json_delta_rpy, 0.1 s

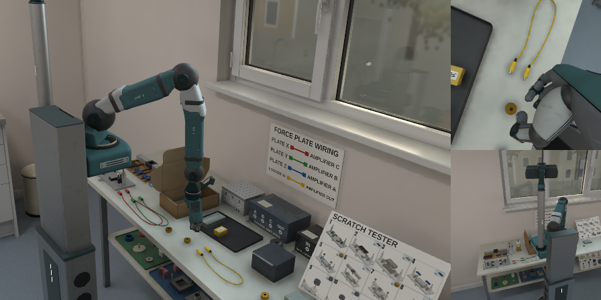R 331 -214 104, 22 57 -79, -32 -73 -61, 11, tips 17 28 106, 18 66 108, 6 44 74. Base. Camera -642 -1431 1012, 64 69 -36, 75 -66 6

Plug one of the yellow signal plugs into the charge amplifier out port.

{"arm": {"position": {"x": 1.9, "y": -3.8, "z": -0.3}, "rotation": {"roll": 1.2, "pitch": 1.7, "yaw": -3.6}}}
